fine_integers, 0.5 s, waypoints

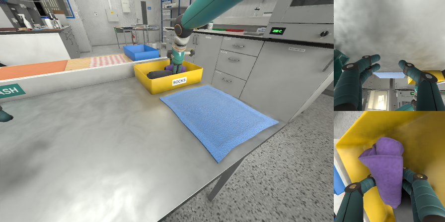R 715 -388 831, 49 -14 -86, -84 21 -51, 18, tips 0 -23 145, 12 12 146, -12 12 146. L 469 162 902, -12 -57 -82, 98 -21 0, 41, tips 0 29 146, 12 -28 147, -12 -28 147. Base. Head -30 38. Camera 183 -43 1051, 68 -39 -62, -50 -87 0
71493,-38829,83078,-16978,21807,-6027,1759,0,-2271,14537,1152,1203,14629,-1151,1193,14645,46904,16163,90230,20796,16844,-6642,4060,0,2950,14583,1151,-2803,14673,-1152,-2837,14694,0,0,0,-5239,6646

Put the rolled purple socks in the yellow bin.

71712,-39125,83597,-17032,21917,-5788,7998,0,-4915,14576,1152,4815,14660,-1152,4852,14648,46897,16166,90212,20797,16843,-6641,4078,0,2899,14618,1152,-2782,14666,-1152,-2899,14618,5,-1,0,-5214,6658
